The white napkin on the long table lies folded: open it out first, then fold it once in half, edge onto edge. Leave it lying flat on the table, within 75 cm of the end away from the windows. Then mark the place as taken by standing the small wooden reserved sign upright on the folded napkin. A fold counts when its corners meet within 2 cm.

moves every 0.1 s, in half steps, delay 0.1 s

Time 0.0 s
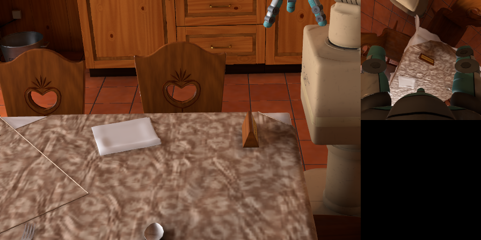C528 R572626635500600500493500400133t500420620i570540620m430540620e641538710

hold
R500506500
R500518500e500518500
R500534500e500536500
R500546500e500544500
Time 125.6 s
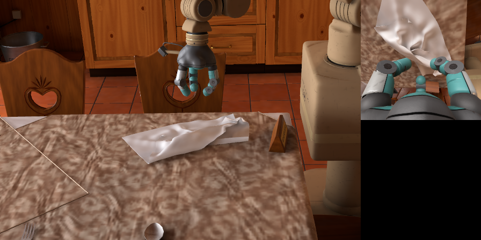C528 R505668618493598482578517561042t500468620i527516619m473516620e589567676

R487504494508428512500
R485506492509410514500
R483506493509402514500
R481506494510400516500
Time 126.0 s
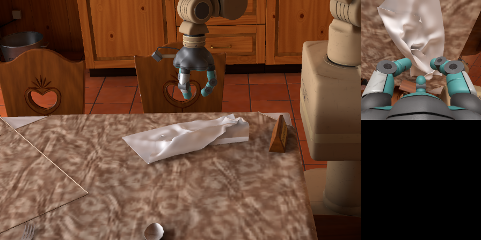C528 R502669617494598483540518590042t500468620i527516619m473516620e587569674

R483506493509400514500
R482506491511400513500
R482506491508400512500
R482506491508398512500
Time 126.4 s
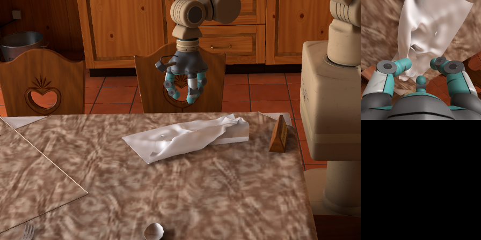C528 R498671615495599486466511593042t500468620i527516619m473516620e584572672

R483506493508398510500
R485506492510398509500
R483506493508400510500
R482506491507400508500
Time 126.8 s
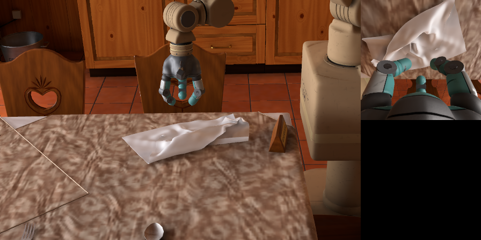C528 R494672613497599490407500536042t500468620i527516619m473516620e579577669

R482508491506398506500
R482508491506398506500
R483506493506398506500
R485506492506398506500
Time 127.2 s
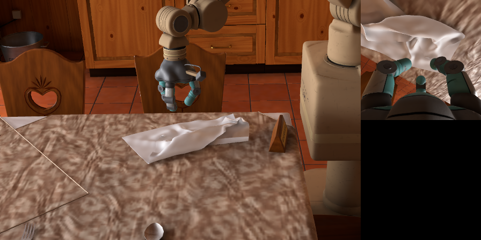C528 R491674611498600492405496471042t500468620i527516619m473516620e577580667

R484506491506398504500
R482506491508398504500
R483506493508398504500
R483506493505398503500
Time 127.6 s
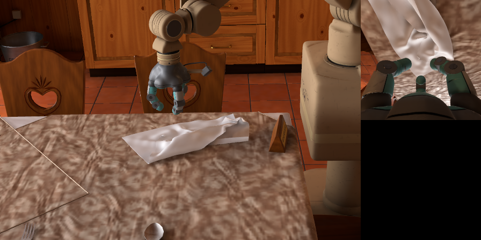C528 R486675609499600497460497408042t500468620i527516619m473516620e573586664

R482506491504398501500
R482506491504402501500
R487506494504420501500
R492502496502442499500
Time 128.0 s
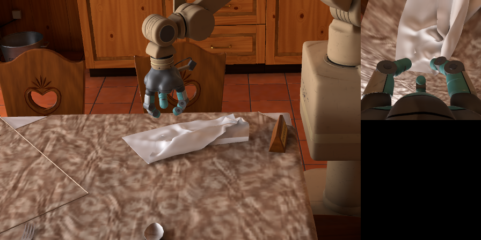C528 R483677608500600499524499403042t500468620i527516619m473516620e570590662

R495500497500468500500
R498500501
hold
hold
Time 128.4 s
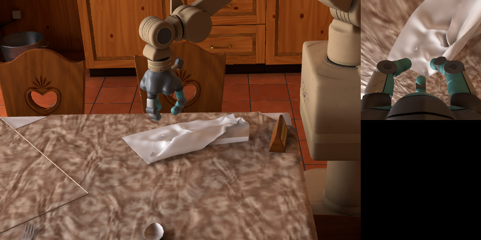C528 R482677607500600500550500414042t500468620i527516619m473516620e569591662

R502524499503502501500
R503548501507504502500
R503562501508504504500
R501566502508504506500
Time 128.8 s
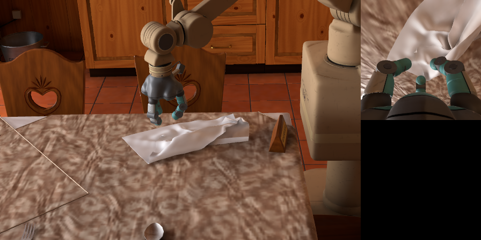C528 R482682607499600503549503413042t500468620i527516619m473516620e568593660

R501556502508502504500
R502542499505502503500
R502524499
R500516500
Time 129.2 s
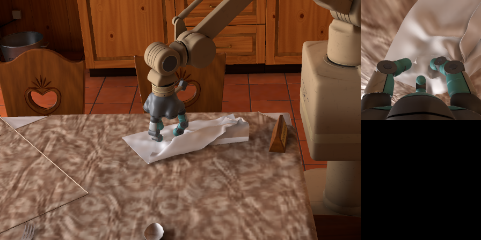C528 R482695607496600508547508412042t500468620i527516619m473516620e566599657

R500512500
R500512500t500502500i499499500m502499500
R500508500t500503499i497498499m503498499
R500508500502500499500t500508496i490494495m510494495
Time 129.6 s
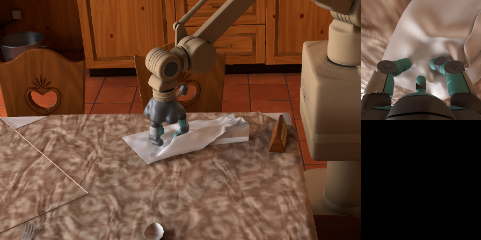C528 R482697607496600507547508412041t500469620i527516619m474515619e566600657

R500510500t500515491i481489487m518489487
Rt500520486i476486479m523486479
R501502502t500515490i483490484m517490484
Rt500506497i492496495m508495495
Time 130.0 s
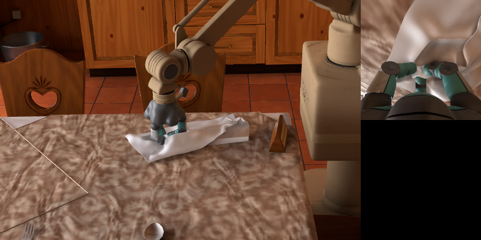C528 R482699607496600508547509412008t500483612i511507610m489506609e565602657

Rt500504500i492496495m508495495
Rt500504498i491495493m509495493
Rt500506497i490494491m511494491
Rt500507496i489494490m512493490
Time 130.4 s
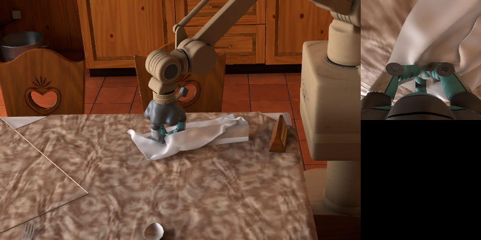C528 R482699608496600508547509412004t500487611i510506611m490506611e565601657

Rm512493489
Rt500508494i488493488
Rm513492487
Ri487493487
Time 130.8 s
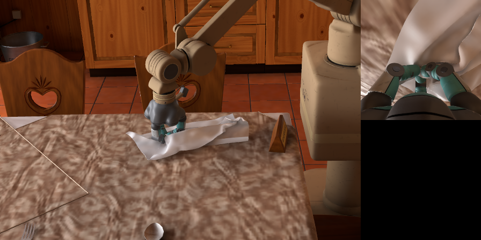C528 R482699607496600508547509412003t500487612i510506612m490506612e565601657

hold
hold
R492488503t500509494
R487476506
R484470510t500509493m514492486
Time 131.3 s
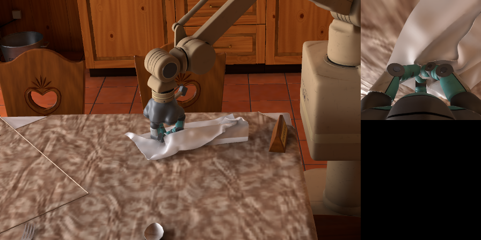C528 R481696608496600508547509412003t500488613i510506612m490506612e565601657

R485470507t500509492i486492485
R491482503m515492485
R496494501t500510492
hold
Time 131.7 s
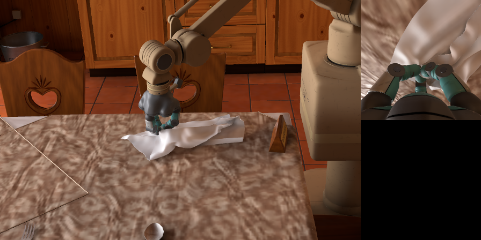C528 R479693609497600508547509412003t500488613i510506612m490506612e565600658

hold
R501498502
hold
hold
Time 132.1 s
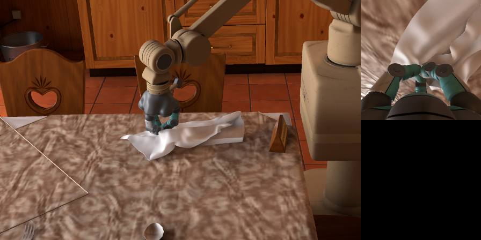C528 R479692609496600508547509412003t500488614i510506613m490506613e565600658

hold
hold
hold
hold
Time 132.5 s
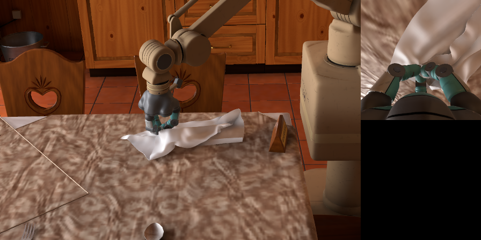C528 R479692609496600508547509412003t500488614i510506613m490506613e565600658

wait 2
Rt500508493i488493487m513493487
Rt500500499i497498497m503498497
Rt500489505i509505505m491505505
Rt500486506i513508507m486508507
Rt500486506i515508507m485509507
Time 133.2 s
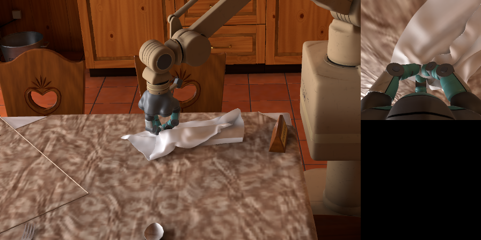C528 R479692609496600508547509412011t500483616i513508615m487507615e565600658

Rt500493503i509505504m491505504
hold
Ri501501500
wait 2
R502498499t500504500i497498500m503498500
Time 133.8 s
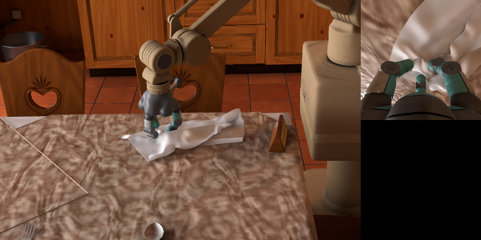C528 R479692609496600508547509412034t500473620i524514620m476514620e565600658

R503496497t500504498i496498498m504497498
Rt500511494i487492492m514492491
Rt500503500i498499500m502499500
R500498500t500502502i499499502m501499502
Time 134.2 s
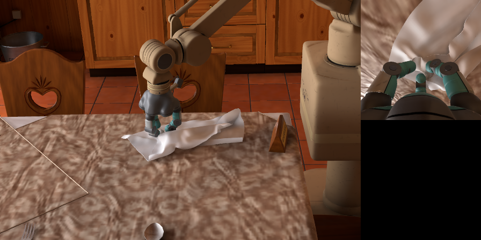C528 R479692609496600508547509412017t500481617i516509616m484509616e565600658

Rt500500503i501500505m500500506
Rt500501500i497498504m503498504
Rt500510494i489493492m512493491
Rt500516489i481489481m520488480
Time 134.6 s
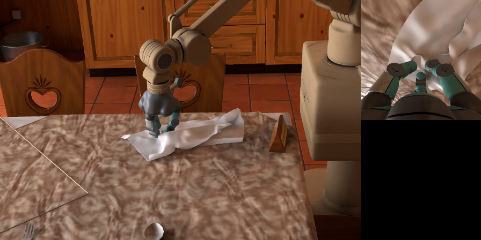C528 R479692609496600508547509412018t500481619i517510622m483510622e565600658

Rt500515489i481489479m519489479
Rt500513490i485491482m515491482
Rt500494506i507504509m493504509
Rt500495506i505503508m495503508
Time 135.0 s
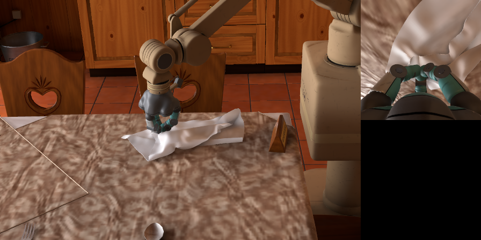C528 R479692609496600508547509412000t500490614i508505613m493504614e565600658

hold
Rt500499500i498499500m501500500
Rt500509494i487493492m513492491
Rt500500501i502501502m498501501
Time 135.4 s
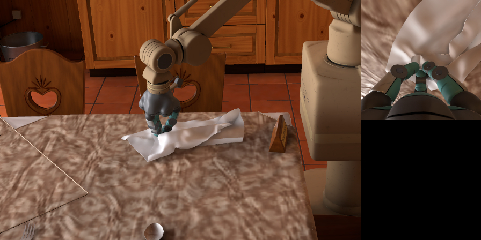C528 R479692609496600508547509412006t500486618i512507620m489507621e565600658

Rt500498502i502501502m498501502
hold
hold
hold
Rt500501500i502501501
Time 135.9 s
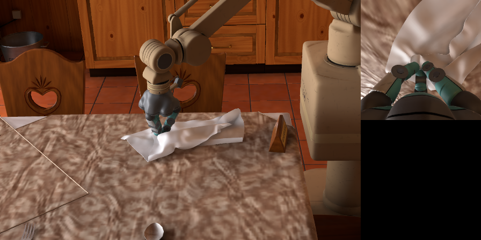C528 R479692609496600508547509412006t500485619i512507621m490506620e565600658

Rt500505500i499500500m502499499
Rm502499499
Rt500505499m504498498
Rt500504498m505497497
Rt500504498
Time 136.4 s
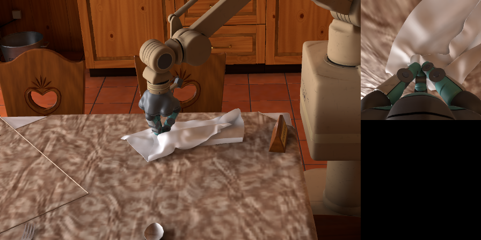C528 R479692609496600508547509412003t500489620i512507621m491505620e565600658

Ri503502502
hold
Rt500504498
hold
Rm501500500
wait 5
Rt500501500
Rt500508495i489494493m512493491
Rt500517487i478487481m521488478
Rt500524479i472484469m527484465
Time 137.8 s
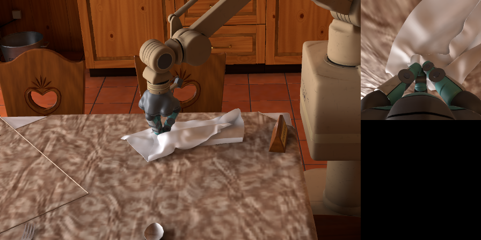C528 R479692609496600508547509412001t500490619i512507621m492504619e565600658

Rt500524479m526485466
Rm526485466
Ri476486472m526485466
Rt500523479i475486472m526485466
Rm526485466
R501496502m526485466
R495488504m526485466
R489478506m526485466
